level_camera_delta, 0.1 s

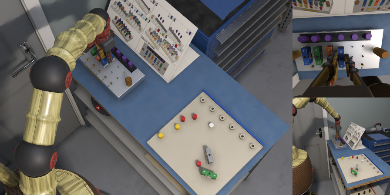R -205 1563 859, 0 100 1, 68 0 -74, 17. Camera 1658, -3 92 40, 100 3 0

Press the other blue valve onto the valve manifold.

R501500498500500500483
